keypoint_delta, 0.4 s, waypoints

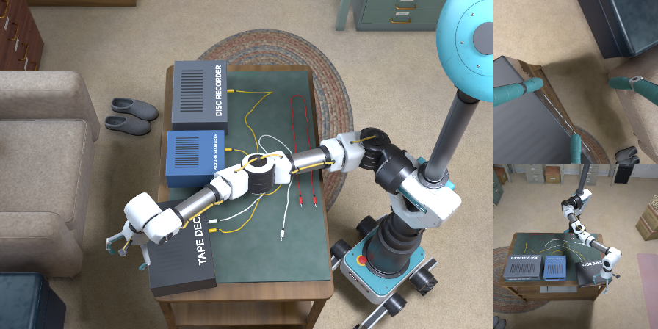R -316 1644 638, -24 97 -3, -55 -11 82, 100, tips 0 -57 199, 49 29 199, -49 28 199. Base. Camera 1785, 2 86 50, 100 -2 0

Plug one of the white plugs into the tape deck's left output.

R491532499499500496494497504t500500500i500500500m500501500 B500500500
